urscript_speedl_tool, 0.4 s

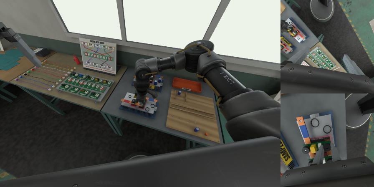R 12 581 371, 0 100 0, -25 0 -97, 23. L -366 168 227, 0 100 0, -94 0 -35, 110. Base. Camera 1529, 0 79 61, 100 0 0

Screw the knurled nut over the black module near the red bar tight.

speedl(in_tool([0.002, 0.004, 0.000, -0.02, -0.01, 1.69]), a=5) # right
rq_move(215) # right
speedl(in_tool([0.000, 0.000, 0.000, 0.00, 0.00, 0.00]), a=5) # left
rq_move(0) # left
set_base([0.000, 0.000, 0.000])
